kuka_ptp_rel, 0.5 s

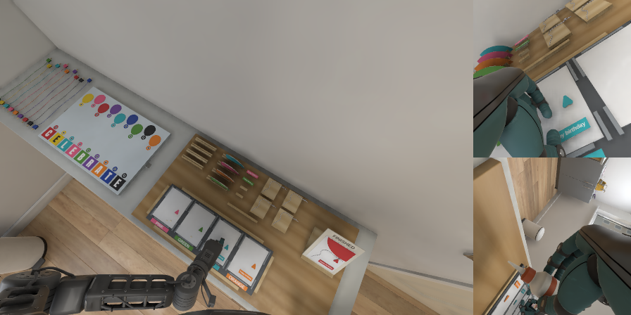R joints -63 72 -44 105 10 46 -111, -58 -234 123, 75 57 -33, -64 74 -19, 27, tips 15 25 125, 24 67 126, 6 68 125, -11 43 55. L joints 4 47 -93 119 -38 -60 82, 139 80 32, 1 -1 -100, -90 44 -1, 9, tips 17 -30 106, 18 -64 108, 6 -43 71, -10 -40 63. Torso joints 676. Base. Head 3 69. Camera 216 3 874, 36 2 -93, 4 -100 0

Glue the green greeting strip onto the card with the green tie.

R: PTP_REL {A1 0.10, A2 -0.13, A3 -0.07, A4 -0.15, A5 -0.11, A6 0.02, A7 0.09}
R: GRIP(12.1)
L: PTP_REL {A1 12.54, A2 -8.11, A3 4.62, A4 -6.57, A5 19.06, A6 3.24, A7 -10.92}
L: SET_middle({middle_x 0.0, middle_y 0.2, middle_z 1.5})
L: SET_ring({ring_x 0.0, ring_y -0.1, ring_z 1.8})
